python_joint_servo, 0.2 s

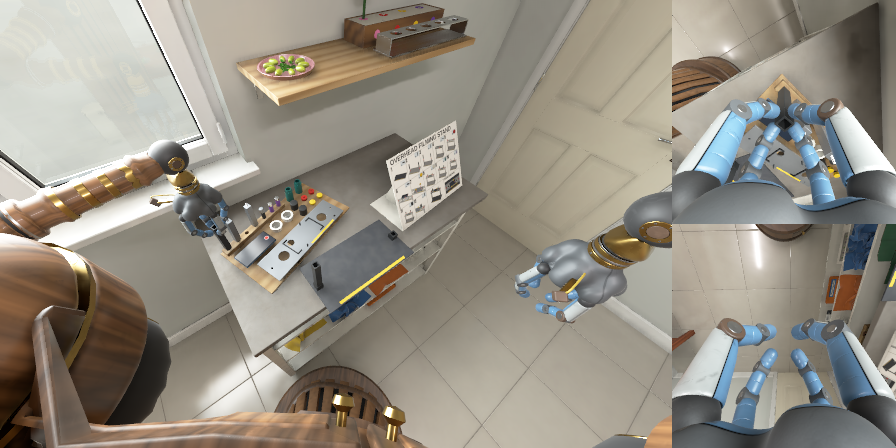R joints 91 84 -90 139 86 -95 47, 426 -408 249, 0 0 -100, 100 2 0, 38, tips 0 -29 179, 28 0 179, 0 29 178, -28 0 179. L joints 90 80 -98 119 77 -88 -83, 502 512 159, 0 0 -100, 39 92 0, 24, tips 0 22 179, 22 0 179, 0 -22 179, -21 0 179. Torso joints 432. Base. Camera 107 16 809, 60 13 -79, 21 -98 0
right.servo_j([1.584, 1.464, -1.567, 2.424, 1.499, -1.652, 0.816])
right.gripper.move(0.038)
right.move_thumb(0.000, -0.029, 0.179)
right.move_index(0.028, 0.000, 0.179)
right.move_middle(0.000, 0.029, 0.178)
right.move_ring(-0.028, 0.000, 0.179)
left.servo_j([1.572, 1.399, -1.711, 2.076, 1.348, -1.529, -1.456])
left.gripper.move(0.024)
left.move_thumb(0.000, 0.022, 0.179)
left.move_index(0.022, 0.000, 0.179)
left.move_middle(0.000, -0.022, 0.179)
left.move_ring(-0.021, 0.000, 0.179)
torso.move(0.432)
base.move(0.000, 0.000, 0.000)

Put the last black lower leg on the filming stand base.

right.move_index(0.029, 0.000, 0.178)
right.move_middle(0.000, 0.028, 0.178)
right.move_ring(-0.028, 0.000, 0.178)
left.gripper.move(0.015)
left.move_thumb(0.000, 0.017, 0.179)
left.move_index(0.017, 0.000, 0.179)
left.move_middle(0.000, -0.017, 0.179)
left.move_ring(-0.016, 0.000, 0.179)
